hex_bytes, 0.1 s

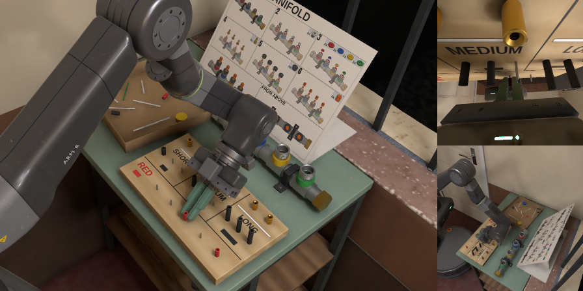R -5 809 598, -53 64 -56, 73 0 -69, 8. Base. Camera 855, 5 72 70, 100 -7 0

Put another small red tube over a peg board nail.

8097FF8098017F87FFD43800800800
